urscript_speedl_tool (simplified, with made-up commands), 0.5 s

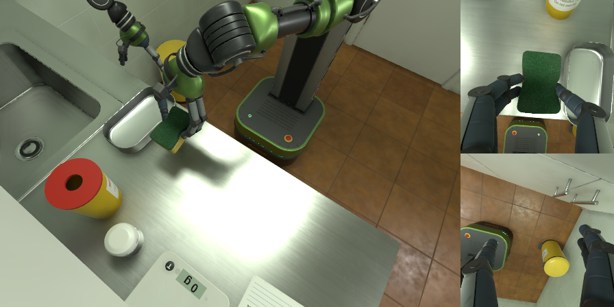R -291 644 670, -4 100 -3, -97 -3 22, 126, tips 0 -75 146, 12 74 147, -12 74 147. L -105 466 303, -23 91 -34, -82 0 57, 47, tips 0 33 146, 12 -31 147, -12 -31 147. Camera 1467, 3 90 44, 100 -3 0

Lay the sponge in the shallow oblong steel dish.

right: speedl(in_tool([0.000, 0.000, 0.000, 0.00, 0.00, 0.00]), a=5)
right: rq_move(0)
right: set_thumb([0.000, 0.000, 0.000])
right: set_index([0.000, 0.000, 0.000])
right: set_middle([0.000, 0.000, 0.000])
left: speedl(in_tool([-0.026, 0.187, -0.008, 0.00, -0.12, 0.00]), a=5)
left: rq_move(191)
left: set_thumb([0.000, 0.000, 0.000])
left: set_index([0.000, 0.000, 0.000])
left: set_middle([0.000, 0.000, 0.000])
